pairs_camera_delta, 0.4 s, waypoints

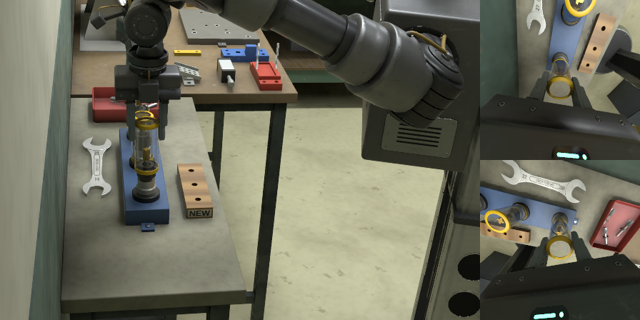R -207 -165 1561, -7 88 48, -59 -42 69, 42. L -166 -49 1354, -7 88 48, 98 -2 18, 41. Base. Camera 786, 7 -87 -48

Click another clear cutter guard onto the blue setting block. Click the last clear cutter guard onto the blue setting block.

R: position x=+0 y=+4 z=+2 rotation rx=+0.0 ry=+0.0 rz=+0.0 grip=-10 | L: position x=+0 y=+3 z=+1 rotation rx=+0.0 ry=-0.1 rz=+0.1 grip=-40 | base forward=+0 left=+0 turn_left=+0.0
